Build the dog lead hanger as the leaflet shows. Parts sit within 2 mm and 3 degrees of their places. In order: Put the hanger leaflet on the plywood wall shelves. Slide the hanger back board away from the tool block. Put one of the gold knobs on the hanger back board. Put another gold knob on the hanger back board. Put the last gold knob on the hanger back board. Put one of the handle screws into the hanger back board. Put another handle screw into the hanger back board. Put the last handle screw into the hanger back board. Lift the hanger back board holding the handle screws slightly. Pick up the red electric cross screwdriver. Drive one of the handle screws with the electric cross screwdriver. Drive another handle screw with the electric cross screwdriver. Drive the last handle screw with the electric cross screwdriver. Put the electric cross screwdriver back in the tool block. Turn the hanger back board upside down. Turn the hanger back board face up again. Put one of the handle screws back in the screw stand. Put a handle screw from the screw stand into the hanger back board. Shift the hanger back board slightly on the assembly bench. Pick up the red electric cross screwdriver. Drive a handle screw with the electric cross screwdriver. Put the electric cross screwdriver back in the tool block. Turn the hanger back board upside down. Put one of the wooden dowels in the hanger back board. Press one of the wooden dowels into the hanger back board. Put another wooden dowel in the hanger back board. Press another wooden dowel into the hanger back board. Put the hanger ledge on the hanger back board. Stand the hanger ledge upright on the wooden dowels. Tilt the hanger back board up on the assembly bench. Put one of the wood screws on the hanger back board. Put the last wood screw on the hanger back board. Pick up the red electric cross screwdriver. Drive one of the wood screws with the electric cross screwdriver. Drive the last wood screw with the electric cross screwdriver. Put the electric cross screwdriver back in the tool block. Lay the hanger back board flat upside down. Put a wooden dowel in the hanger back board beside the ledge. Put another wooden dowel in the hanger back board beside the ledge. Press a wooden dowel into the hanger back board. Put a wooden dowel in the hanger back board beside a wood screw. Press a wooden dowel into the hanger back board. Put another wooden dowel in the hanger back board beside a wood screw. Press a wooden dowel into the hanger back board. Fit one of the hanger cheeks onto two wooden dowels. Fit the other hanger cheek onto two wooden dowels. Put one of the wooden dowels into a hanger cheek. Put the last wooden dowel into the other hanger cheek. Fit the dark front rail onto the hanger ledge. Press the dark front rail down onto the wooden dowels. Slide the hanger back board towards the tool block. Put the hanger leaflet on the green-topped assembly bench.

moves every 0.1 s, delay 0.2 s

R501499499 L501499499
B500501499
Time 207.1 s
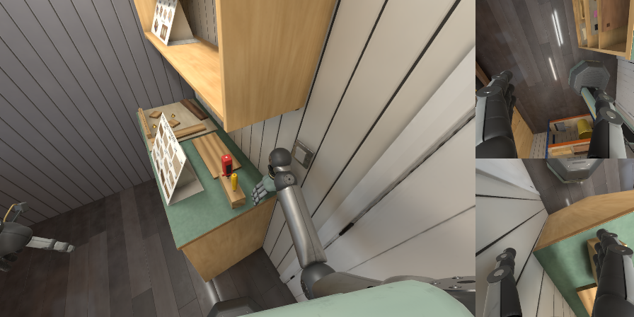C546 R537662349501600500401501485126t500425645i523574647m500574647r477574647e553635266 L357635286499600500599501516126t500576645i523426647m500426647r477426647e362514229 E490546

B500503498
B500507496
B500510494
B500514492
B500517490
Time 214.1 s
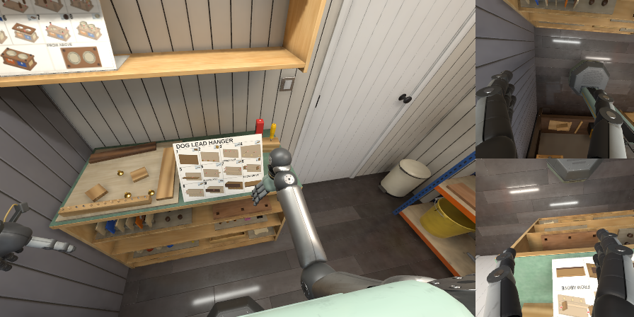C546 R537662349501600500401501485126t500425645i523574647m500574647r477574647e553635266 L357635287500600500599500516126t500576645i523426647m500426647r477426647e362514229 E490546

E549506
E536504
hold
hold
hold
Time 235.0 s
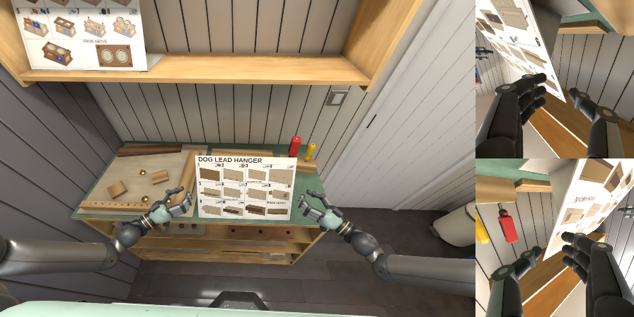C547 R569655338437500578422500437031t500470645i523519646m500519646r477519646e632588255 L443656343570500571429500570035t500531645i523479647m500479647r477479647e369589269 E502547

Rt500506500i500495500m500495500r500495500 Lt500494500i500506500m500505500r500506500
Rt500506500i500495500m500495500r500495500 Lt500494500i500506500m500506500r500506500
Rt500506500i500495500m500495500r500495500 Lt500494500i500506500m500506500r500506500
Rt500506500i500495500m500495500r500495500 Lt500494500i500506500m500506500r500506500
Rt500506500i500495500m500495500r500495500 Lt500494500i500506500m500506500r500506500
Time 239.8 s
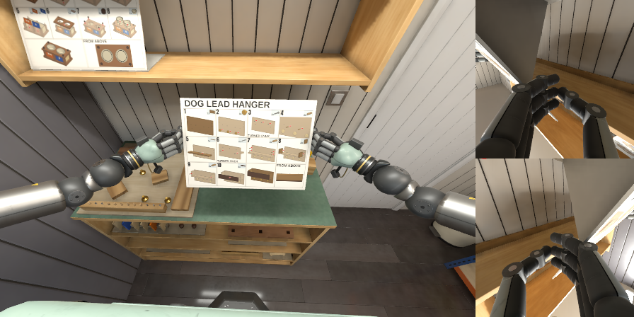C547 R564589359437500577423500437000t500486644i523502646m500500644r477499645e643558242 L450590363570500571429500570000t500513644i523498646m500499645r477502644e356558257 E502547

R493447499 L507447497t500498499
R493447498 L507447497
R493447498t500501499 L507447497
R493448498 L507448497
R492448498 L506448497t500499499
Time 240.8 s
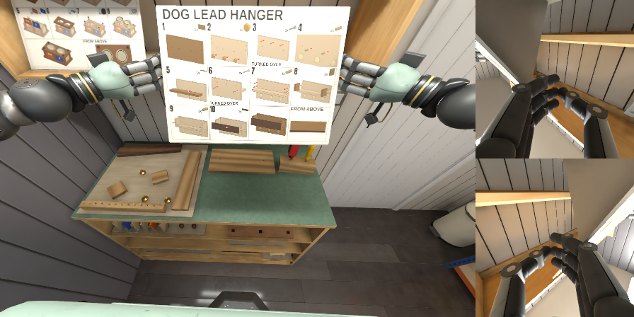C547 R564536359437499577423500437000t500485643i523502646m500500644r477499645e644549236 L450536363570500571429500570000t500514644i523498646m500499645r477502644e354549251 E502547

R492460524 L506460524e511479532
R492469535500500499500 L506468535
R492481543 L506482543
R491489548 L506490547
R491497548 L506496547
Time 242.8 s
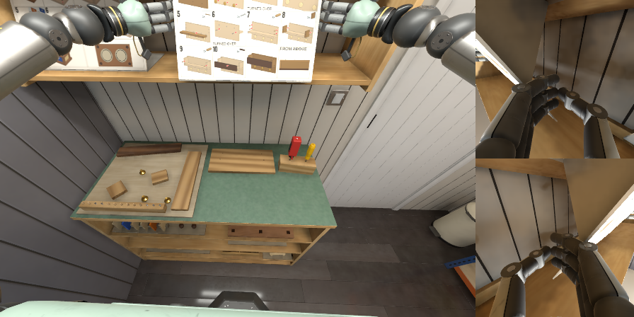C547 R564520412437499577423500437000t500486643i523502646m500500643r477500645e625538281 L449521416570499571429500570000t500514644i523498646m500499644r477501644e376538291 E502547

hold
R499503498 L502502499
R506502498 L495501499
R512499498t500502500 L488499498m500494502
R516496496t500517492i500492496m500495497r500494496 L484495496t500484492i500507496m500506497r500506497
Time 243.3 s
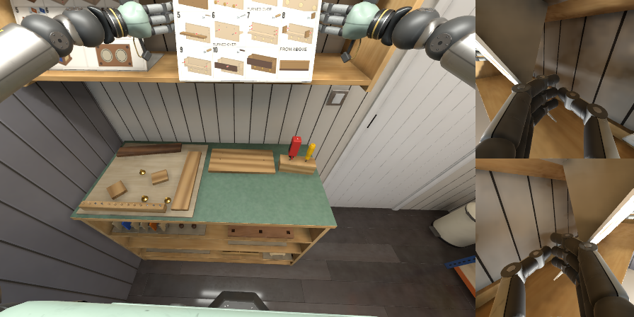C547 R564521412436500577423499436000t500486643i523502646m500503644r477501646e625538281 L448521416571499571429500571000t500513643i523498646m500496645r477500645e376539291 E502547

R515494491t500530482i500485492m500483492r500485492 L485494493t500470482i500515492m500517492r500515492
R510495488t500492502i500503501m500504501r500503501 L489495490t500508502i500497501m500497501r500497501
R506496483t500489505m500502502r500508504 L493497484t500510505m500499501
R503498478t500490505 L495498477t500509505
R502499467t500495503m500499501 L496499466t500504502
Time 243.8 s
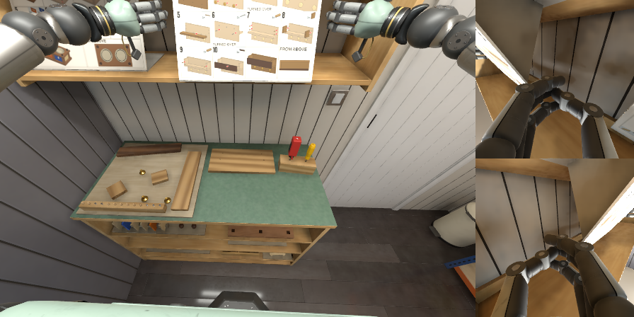C547 R571519409437500577423500437000t500493640i523496643m500509646r477496643e627538278 L442520413570500571429499570000t500506641i523504643m500492647r477504643e373539288 E502547

R501499458t500499501m500497500 L496499458t500500501m500501500e481503472
R501498452t500501501 L495499453m500502500e480503467
R501498451t500502500 L495498452t500498500
R502499452t500503500m500498500 L495500453t500497500m500502500
R502500455t500503500 L495499455
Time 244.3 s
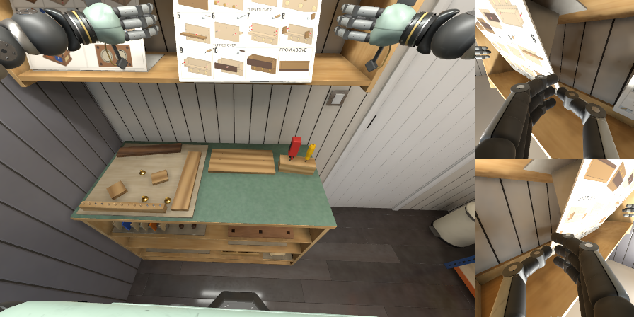C547 R571519392437500578422500437003t500486644i523504646m500507647r477504646e636541263 L439520396570499571429500570002t500513644i523496646m500493647r477496646e363541274 E502547

R501500457t500503500 L495500457t500497500
R501499459t500503500 L496500459t500497501m500501500
R501499467t500504500 L497500467t500496500m500502499
R501499477t500504500m500498499 L498499477t500496498i500502499m500504498r500502499
R500500489t500511495i500494498m500492497r500494498 L499499489t500480489i500510495m500513494r500510495
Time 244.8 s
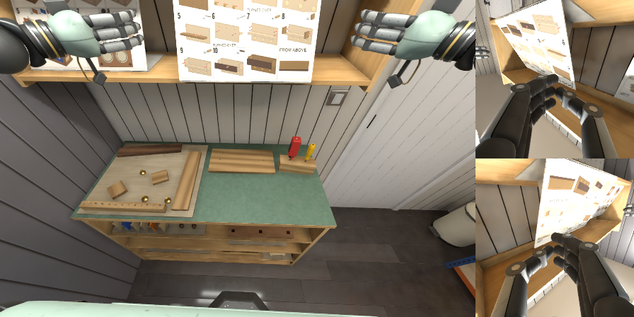C547 R572519366437500578422500437000t500490645i523504646m500506647r477504646e643545244 L437520371570499571429500570000t500509645i523496646m500494647r477496646e355546255 E502547

R500500497t500517491i500491496m500488495r500491496 Lt500484492i500508497m500511496r500508497
Rt500510495i500495498m500492497r500495498 L500500500t500492496i500502499m500507497r500502499
Rt500502499i500502501m500495498r500502501 Lt500502500i500495502m500505498r500495502
Rt500498500i500505502m500496498r500505502 Li500494503m500504499r500494503
Lm500504499
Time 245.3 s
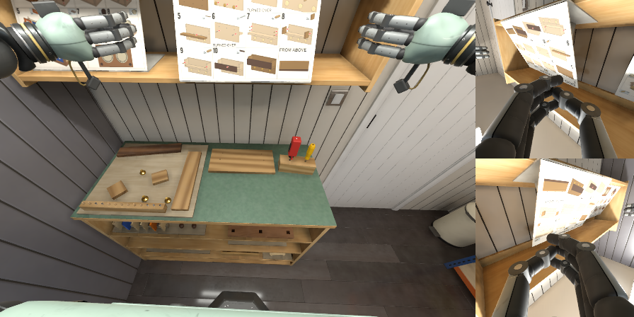C547 R572520362437500577423500437000t500495643i523497644m500507648r477497644e644546239 L436521367570500571429500570000t500505643i523503643m500492648r477503643e354547250 E502547

hold
hold
R498511502498500500500t500497500i500505501m500501500r500505501 L502511502498500501500t500503501i500496501m500499500r500495501
R496524504495500500500t500481502i500522503m500519502r500522503 L504524504495500501500t500519503i500478503m500481502r500478503
R494535505493500500500t500463502i500537502m500536501r500537502 L507535505493500501500t500537502i500463502m500464501r500463502
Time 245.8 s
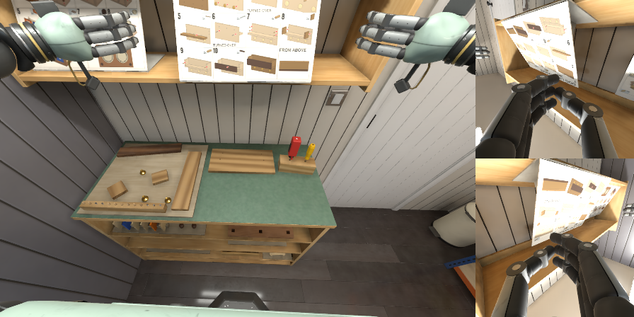C547 R572520362437500577423500437000t500491644i523502646m500506647r477502646e644546239 L436521367570500571429500570000t500508644i523498646m500494648r477498646e354547251 E502547

R492543505492500500500t500460500i500540500m500540499r500540500 L508544505492499501500t500540500i500460500m500462499r500461500
R491550506491500499500i500530498m500529498r500530498 L509549506491499501500i500470498m500471497r500470498
R491552507490501499500t500484498i500517498r500517498 L509551506491500501500m500485497
R490553507490501499500e498501512 L509553507490500501500e501504507
R490553507490500499500m500502499e497500514 L509553508490499501500e504502514
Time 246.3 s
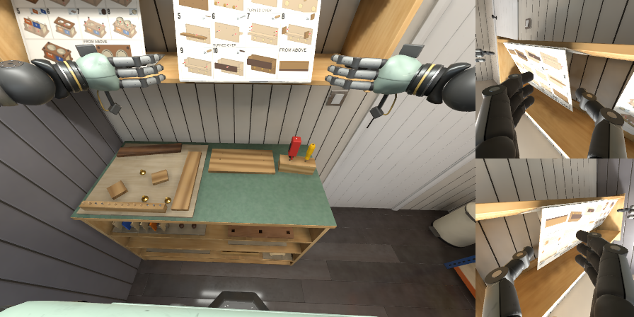C547 R568543366437512577422491437076t500453645i523545647m500546648r477545647e643548241 L440543371570511571428508569075t500547646i523455648m500454647r477455648e354548252 E502547

R490552507490500499500 L510553508490499502500m500499500e504502517
R491553507490501499500 L510553507490499502500e505503519
R491554508489502499500 L510554506489499502500
R491553508489502499500 L510553507489499502500
R491554507489502499500 L509553507489498502500
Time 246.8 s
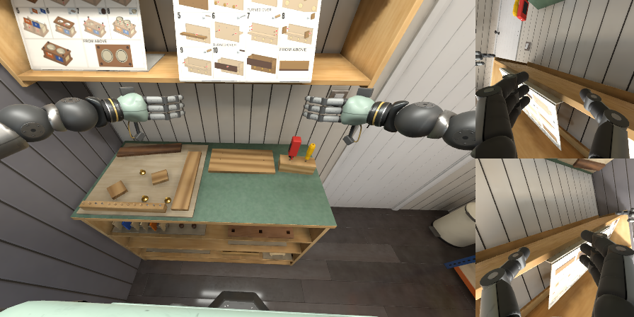C547 R563572371438527574422480441083t500449645i523550647m500550646r477550647e642549248 L445573375568526568427519566084t500551645i523450647m500450646r477450647e356550259 E502547

R491553507489502499500 L510552507489498502500
R490551507489502499500 L510551507489497502500e511505526
R490553507489502499500e488507529 L510553507489497502500
R491552508489503499500 L509552508490497502500
R491551508490503498500 L509553507490497502500
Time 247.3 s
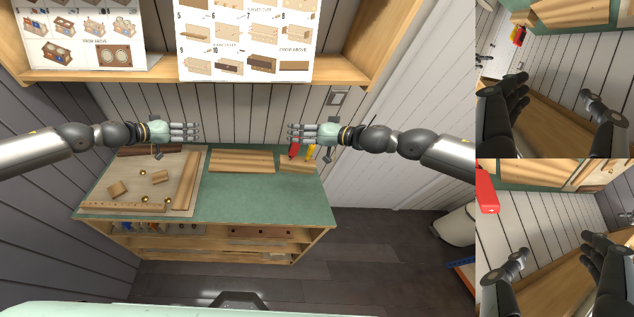C547 R558602376441542569419470449083t500449645i523550647m500550646r477550647e638554260 L451603379565543563424530558084t500552645i523450647m500450647r477450647e361553271 E502547

R490553507490503498500 L510552507490497502500
R490552507491503499500 L510551507491497502500
R490554507491503498500e479516529 L510553507491497503500e522515527
R491553507491503498500e477516528 L510553507491497503500e525516528
R491552508491503498500e475519527 L510552508492496502500e526518526
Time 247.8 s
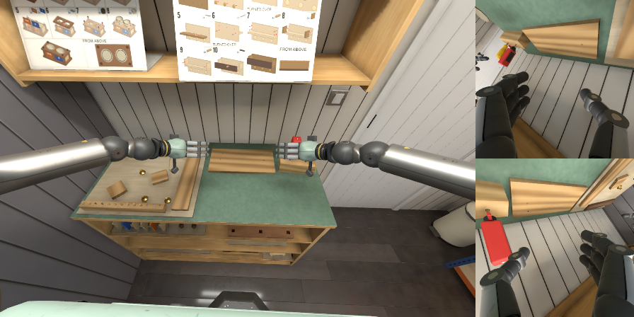C547 R553628380445555563417463459083t500449645i523550647m500550646r477550647e631560274 L455629383560555558420536549084t500552645i523450647m500450647r477450647e369560285 E502547

R490553508492504498500e473522526 L510554507492496502500
R490552509492504498500 L510553508492497502500
R492549510493503499500 L509550510493497502500
R494543512495502499500 L506543512495498502500
R496535513497501499500 L504535513497499501500
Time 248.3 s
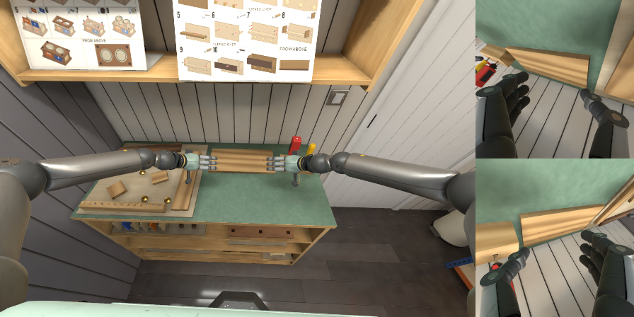C547 R548658385450566556413460470083t500449645i523550647m500550646r477550647e618571288 L461659388555566552416540538084t500552645i523450647m500450647r477450647e383571297 E502547

R498524512 L502524511498499500500
R500516508 L501515508
R500507504 L500506504
L501501500
hold
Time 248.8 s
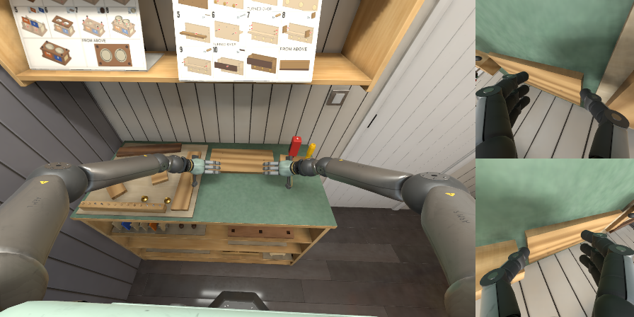C547 R546675391452570553413459474083t500449645i523550647m500550646r477550647e605581294 L463676394553570549415541533084t500552645i523450647m500450647r477450647e396581303 E502547

hold
hold
hold
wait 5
L499499499
hold
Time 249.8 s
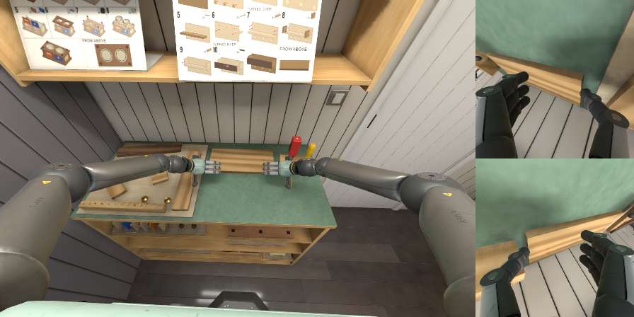C547 R546676392452570553412459474083t500449645i523550647m500550646r477550647e604582295 L463677395552570549415541533084t500552645i523450647m500450647r477450647e397582303 E502547

hold
hold
R501506500 L500506502
R502513502 L500513505
R502515503499500500500 L500516505500499501500
R501511503 L500512504
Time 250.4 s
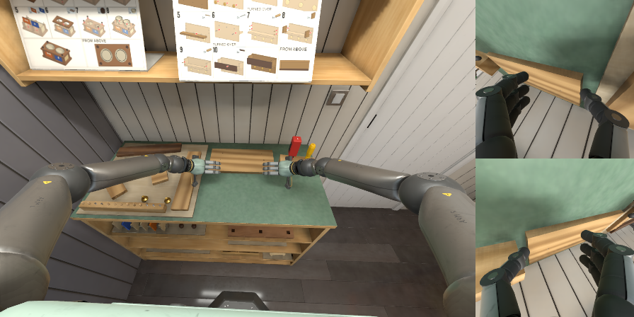C547 R546676392452570553412459474083t500449645i523550647m500550646r477550647e604582295 L462677395552570549415541533084t500552645i523450647m500450647r477450647e398582304 E502547

R499506501 L502507503
R496502500 L503503500
R493500499 L507500498
R489499499 L511499498
R486499499 L513499498
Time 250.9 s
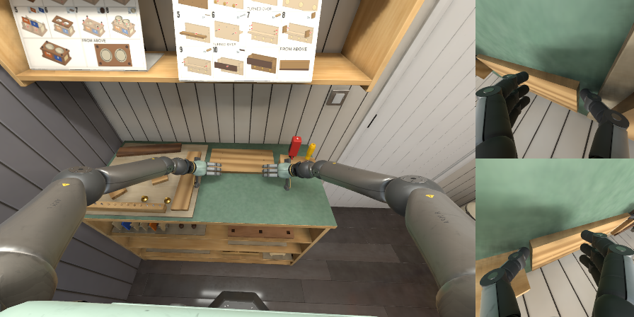C547 R546683394452570552412459474083t500449645i523550647m500550646r477550647e599586296 L463684398552570549414540533084t500552645i523450647m500450647r477450647e404586305 E502547

R487498499 L513499498
R489498499 L512499499t500496500
Rt500507501 L509499499t500493501
R493500499500499501500t500510502 Lt500490501
Rt500512502 Lt500488502
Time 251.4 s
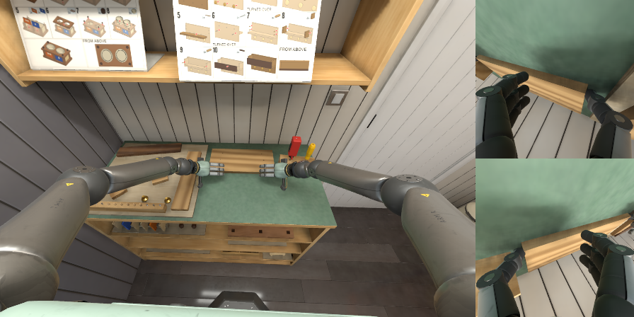C547 R543683394453571553412460475091t500441644i523550647m500550646r477550647e597586297 L467684398550571550413539532091t500559644i523450647m500450647r477450647e406587306 E502547

R493499499t500513502 Lt500486502
Rt500515502 Lt500485502
R493499497t500516502e494500503 L507499497t500484502e507499503
R493499487t500517502e504498498 L508498486t500483502
R492499474t500518501e514498492 L508498474t500483501
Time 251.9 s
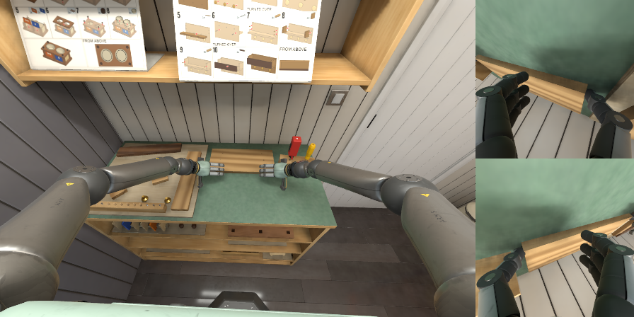C547 R543683394454571553411461476090t500442644i523550647m500550646r477550647e597586297 L466684398549571550413538531090t500558644i523450647m500450647r477450647e406587306 E502547

R491499463t500519501 L508499463t500481501
R491498458t500519501 L508498458t500481501
R491498458t500520501 L508498457t500480501
R491498458t500521500 L508498458t500479500
R491498460t500521500 L509498460t500478500
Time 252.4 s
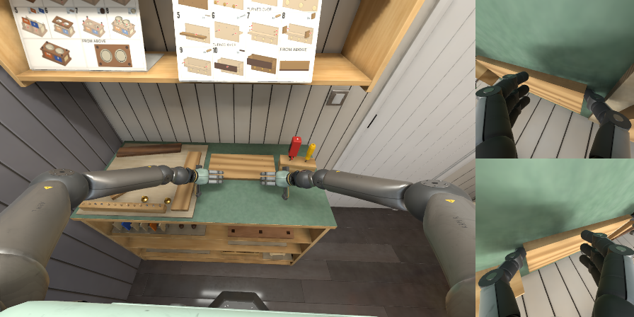C547 R543683382455571553411461476089t500443645i523550647m500550646r477550647e607584291 L466684386549571550413538532089t500557645i523450647m500450647r477450647e396584301 E502547

R491498461t500522500e514499487 L509498461t500477500
R491497461t500522500e513498488 L510498460t500477500
R492497460t500523500e514499486 L511498459t500477500
R493497459t500523499e513500485 L513498458t500476499e491501491
R494497460t500523499 L514497459t500476499
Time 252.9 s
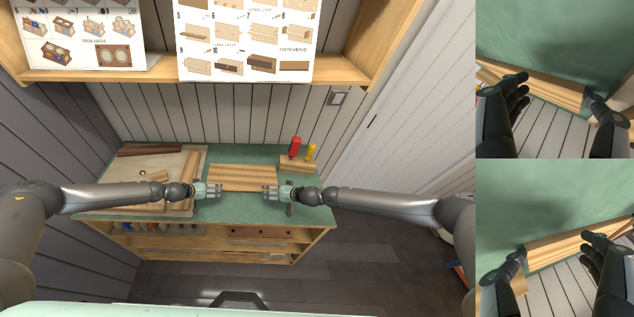C547 R543683360455571553411461476087t500445645i523550647m500550646r477550647e618583282 L466685364549571550413538531088t500555645i523450647m500450647r477450647e385584293 E502547

R495497460t500524499 L515497459t500475499
R495496462 L516497460500503497500
R495496462t500524499 L516497461t500475499
R494496463 L516497461
R494496466t500525499e507499488 L516497464t500474499e498505495
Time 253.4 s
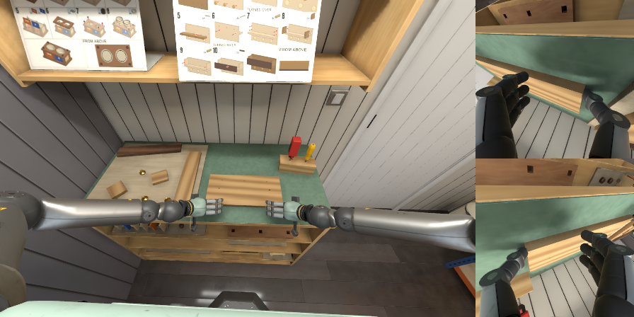C547 R545683341455572553411462476086t500446645i523550647m500550646r477550647e626582272 L468685345549572550413538532086t500554645i523450647m500450647r477450647e378584286 E502547

R494496472 L514497470
R497496482 L508497481
R501497492t500526498 L501498491t500473498
R506497497 L494498496
R508497498 L491498498t500479498
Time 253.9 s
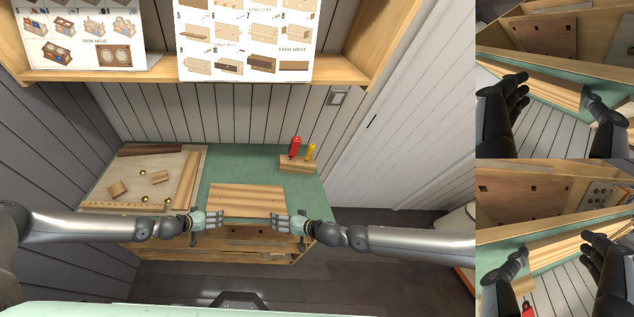C547 R548683328455572553411461476083t500449645i523550647m500550646r477550647e631580264 L469685332549571550413538532083t500550645i523450647m500450647r477450647e375585282 E502547

R505497498t500515498 L494498498t500485498
Rt500508499 Lt500492499
R500499499500500501500t500500501 Lt500499500
Rt500496501 Lt500505501
Rt500492501 Lt500509501
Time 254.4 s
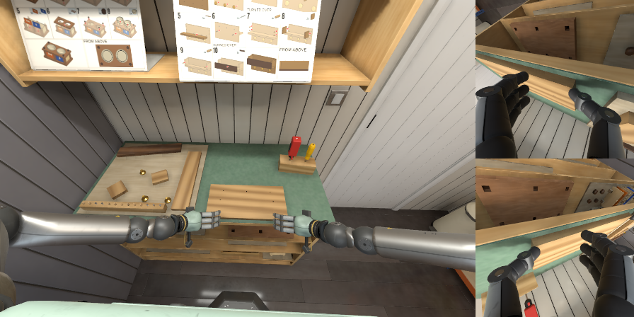C547 R551683327453571553412460475065t500467644i523550647m500550646r477550647e633579261 L466684332552570549414540533064t500532644i523450647m500450647r477450647e373584280 E502547

Rt500489501 Lt500512501
Rt500487501 Lt500513501
Rt500488500 Lt500512500
Rt500491500 Lt500509500
hold
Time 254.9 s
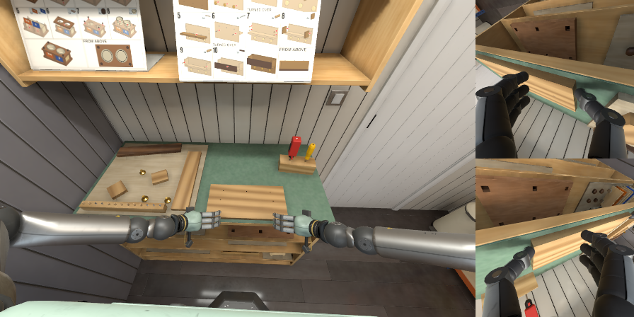C547 R551683327452570553412459475076t500456645i523550647m500550646r477550647e633579261 L466684332552570549415540533077t500544645i523450647m500450647r477450647e373584280 E502547

L500497499
L500490499
L499483499
L500479499
L500478499
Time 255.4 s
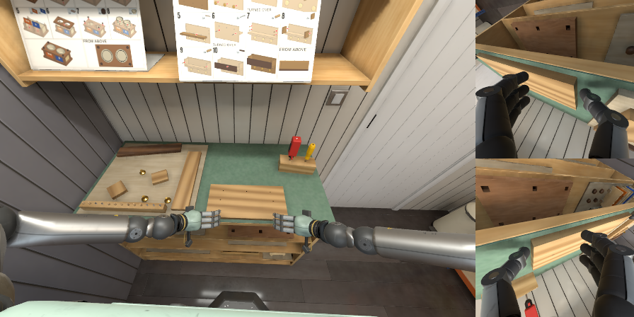C547 R551683327452570553412459475083t500449645i523550647m500550646r477550647e633579261 L466682332552570549415540533083t500551645i523450647m500450647r477450647e372583279 E502547

L500482499
L500487499
L500493499
hold
hold
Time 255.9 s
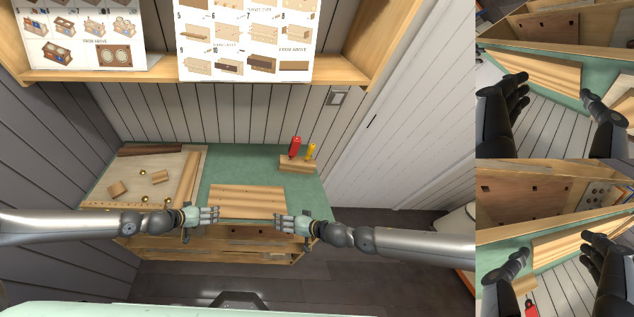C547 R551683327452570553412459475083t500449645i523550647m500550646r477550647e633579261 L466673332552570549415540533083t500551645i523450647m500450647r477450647e369578277 E502547

hold
hold
L500500499
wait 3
Lt500502500i500496500m500498500r500496500
Lt500509502i500486499m500492502r500486499
Lt500517501i500464493m500484501r500466494
Lt500520500i500459488m500480500r500455485
Li500466486m500484499r500467487
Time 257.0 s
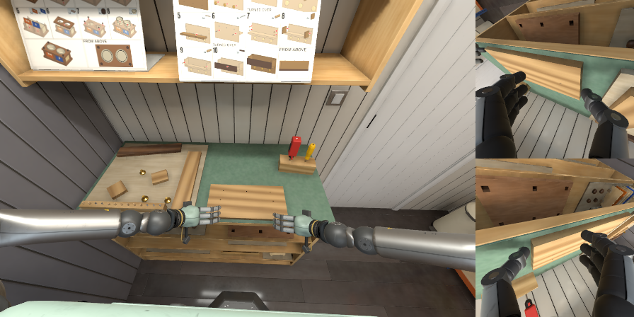C547 R551683327452570553412459475083t500449645i523550647m500550646r477550647e633579261 L466673332552570549415540533093t500556646i523442647m500445648r477442647e369578277 E502547

Lt500511499i500481489r500481489
Lt500506499r500492494
Li500494495r500494495
hold
R500492499
